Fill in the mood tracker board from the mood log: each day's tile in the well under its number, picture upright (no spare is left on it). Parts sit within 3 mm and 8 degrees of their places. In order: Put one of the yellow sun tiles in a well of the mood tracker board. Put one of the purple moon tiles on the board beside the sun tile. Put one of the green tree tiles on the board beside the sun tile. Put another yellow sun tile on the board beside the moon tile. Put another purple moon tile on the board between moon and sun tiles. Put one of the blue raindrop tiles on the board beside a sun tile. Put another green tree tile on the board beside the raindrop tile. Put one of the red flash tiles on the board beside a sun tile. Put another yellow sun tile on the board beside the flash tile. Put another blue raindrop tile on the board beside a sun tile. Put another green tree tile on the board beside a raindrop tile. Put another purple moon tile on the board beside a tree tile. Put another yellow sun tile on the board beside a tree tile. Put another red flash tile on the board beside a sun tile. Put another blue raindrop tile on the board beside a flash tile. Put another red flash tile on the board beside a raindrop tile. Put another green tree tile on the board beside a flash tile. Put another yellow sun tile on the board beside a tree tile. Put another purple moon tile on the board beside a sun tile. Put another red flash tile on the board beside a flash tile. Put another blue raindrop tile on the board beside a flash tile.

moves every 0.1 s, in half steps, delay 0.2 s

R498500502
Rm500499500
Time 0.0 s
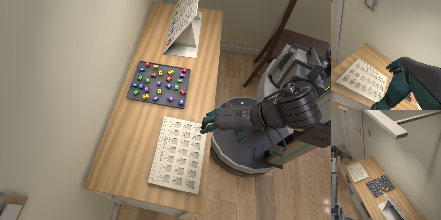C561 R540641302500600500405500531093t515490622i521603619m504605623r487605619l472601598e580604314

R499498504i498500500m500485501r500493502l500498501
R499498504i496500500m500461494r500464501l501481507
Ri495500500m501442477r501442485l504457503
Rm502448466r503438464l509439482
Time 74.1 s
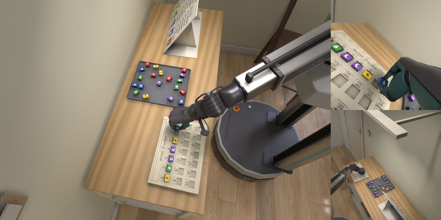C561 R510699332499600502402499519000t515534621i515564622m507533570r492529564l483531557e560644340

R498502502
R498500502500500500500
hold
hold
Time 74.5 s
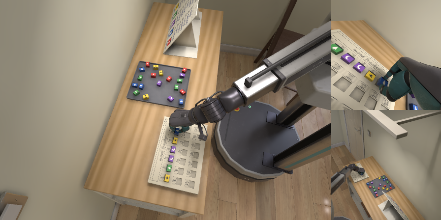C561 R510700331500600501402500522000t515534621i515564622m507533570r492529564l483531557e560644340

R500502502500500502500
R500506502498502504500
R500508502498502504500
R500508502t501511497i502488498
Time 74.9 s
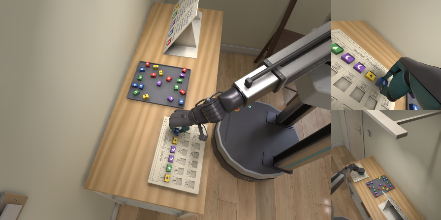C561 R510701331499600501402499522000t515534621i515564622m507533570r492529564l483531557e560645339

R500508502t500504499i500496499r500500499l501500500
R500508502t500499500i500501500r500500499l501500500
Rr499500500l500500501
Rt500500499i500501500r499500500l500500501
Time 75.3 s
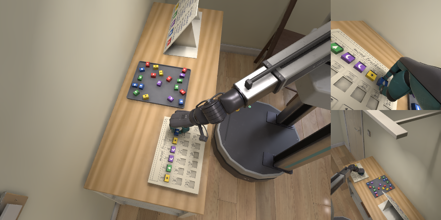C561 R510702331498600500403498522000t515533622i516563622m507533570r492529564l483531557e561647340

Rt500500499i500501500r499500500
Rt500497500i499503500r500500499
Rt500492500i499508500m500500504r500500503l500500504
Rt500490500i500509500m500501505r500501506l500500505
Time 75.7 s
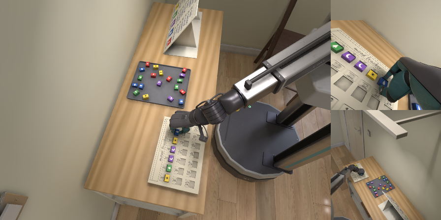C561 R510703331498600501403498522003t515532621i515566623m507533570r492529564l483531557e561647340

Rt500492500i500506500m499502511l500501510
Ri500502500m500501506l500501505
R498496502m500501504r500501503
R498486502m500501503r499501503l500501502
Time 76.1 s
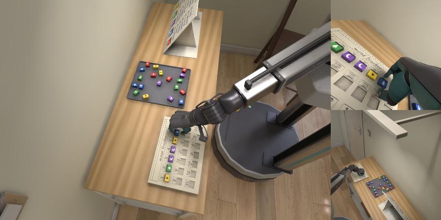C561 R510703331498600501403498522016t515523621i515574623m507533576r492530570l482531562e561647340

R499478506t500500501l500501503
R500476512500498500500t500500501i500501500m499502507r499501505l500501506
R499476524t500503500i500497500
R499478538500496500500i500498500m500501504
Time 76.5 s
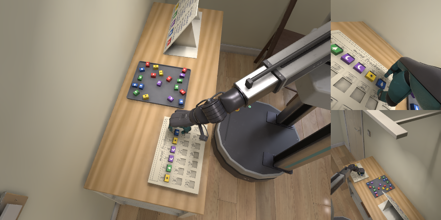C561 R510700331498600501403498522018t515521622i515574623m507535581r491531574l482532566e561645340

R499482556t501508498i501492499m500500499r500499499l501500500
R500488575500496498500t500502500i500499500m500501500r501500500l501500501
R501492587500496498500t500501500i500498500
R500496595500496500500t500505499i500494499m500499498r500499498l501500499
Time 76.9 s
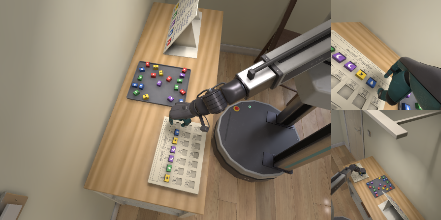C561 R510696339498600501402498520014t515525621i515571623m506536586r491531578l482532570e562641347

R500500597500496500500t500499500i499500500m500500501r499500500l500500501
R501500599500496498500t500503500i500498500m500499500r499500499l500501500
R501500599500496498500t501506498i501495499m500499497r500499497l501500498
R499500599500496500500t500498500i500502500m500500501r500500501l500501501
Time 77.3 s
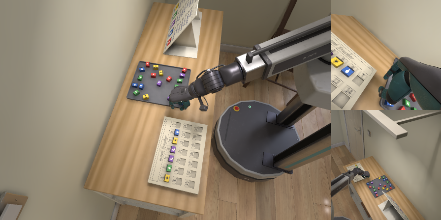C561 R511695361499600500401499516009t515528621i515567622m506536586r491531577l482532570e563639369

R500508595500496500500t500496501r500500501
R501520587500496500500i499506501
R501524573500496500500
R499520558500496498500
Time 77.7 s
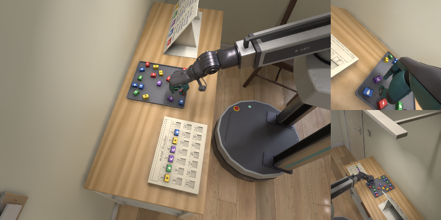C561 R511695379499600500401499513009t515528621i515567622m506536586r491531578l481532570e564640382

R499516542
R500514528502498500500
R500510518
R499506508
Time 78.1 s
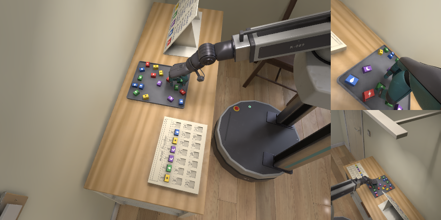C561 R511700392500600500401500510013t515526622i515570623m506536587r491531578l481533570e563643393

R499504504
hold
hold
R500502502
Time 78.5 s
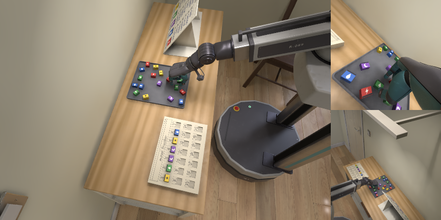C561 R511702394500600500400500510013t515526622i515570623m506536587r491531578l481533570e563645395

R500506500
R500512500
R500516500
R500518502t500502500i500498500
R500514502t500505500i501494499
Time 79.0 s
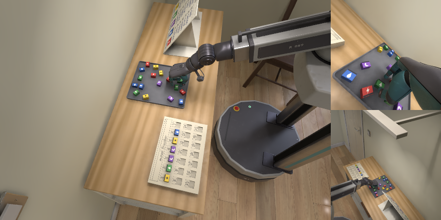C561 R511703394500600501400500510013t515526622i515570623m506536587r491531578l481533570e563646395

R500510502t500505500
Rt499505500
Rt500504500i500501500
Rt500504500i499502501
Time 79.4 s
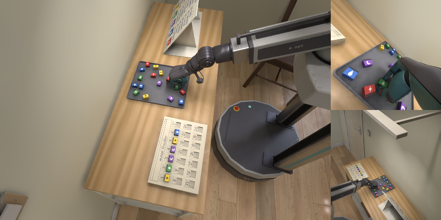C561 R511706394500600501400500510007t515529622i516565622m506536587r491531578l481533570e563648395

Rt500499500i499502501
hold
Ri501496500
Ri501495499
